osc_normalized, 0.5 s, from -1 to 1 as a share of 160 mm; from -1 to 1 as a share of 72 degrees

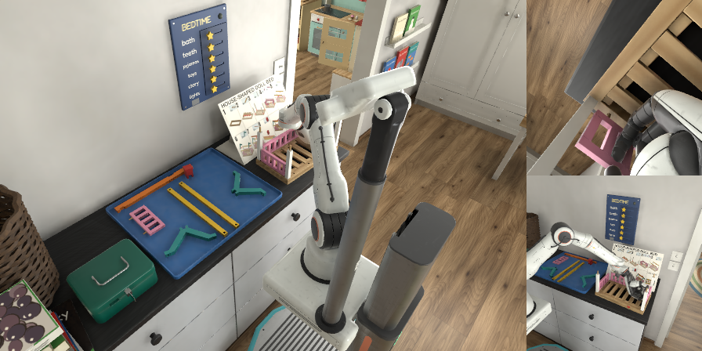R 499 -630 106, -5 -100 -4, -2 4 -100, 0, tips 25 53 154, 27 81 156, 9 64 89, -15 61 79, -31 59 72. Base. Camera -237 675 1086, 49 -57 -67, -75 -66 2

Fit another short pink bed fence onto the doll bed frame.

[-0.002, 0.000, -0.015, 0.010, 0.000, 0.000, 0.99, 0.000, 0.000, 0.000, 0.000, 0.000, 0.000, 0.000, 0.000, 0.000, 0.000, 0.000, 0.000, 0.000, 0.000, 0.000, 0.000, 0.000, 0.000]
